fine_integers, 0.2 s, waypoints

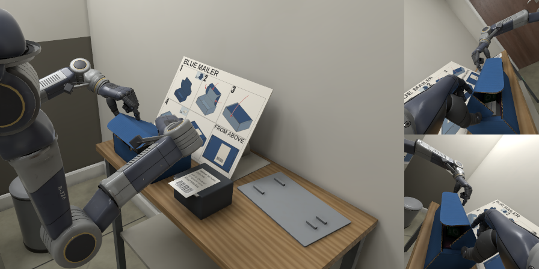R 484 -32 912, 22 45 -86, 34 79 50, 32, tips 16 16 125, 15 82 126, 6 43 74, -10 40 66, -22 39 60. L 487 158 914, 21 -45 -86, -33 80 -50, 31, tips 15 -15 125, 15 -80 125, 6 -43 75, -10 -40 66, -21 -39 60. Base. Camera -6 -762 1402, 58 67 -46, 76 -64 4
48364,-3227,91219,6006,28526,7665,3174,1588,1557,12469,1453,8164,12551,625,4299,7409,-961,4021,6623,-2162,3871,5961,48694,15828,91385,-5704,28627,-7631,3122,1506,-1549,12495,1479,-7998,12525,619,-4344,7471,-955,-4045,6604,-2141,-3916,5956,0,0,0

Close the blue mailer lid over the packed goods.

48421,-3684,91153,6132,28492,7642,3152,1481,1484,12487,1519,7942,12560,625,4399,7410,-961,4019,6585,-2148,3871,5964,48650,16344,91414,-5737,28643,-7759,3162,1500,-1511,12396,1490,-7927,12526,618,-4345,7415,-956,-4048,6611,-2127,-3915,5965,-18,-12,0
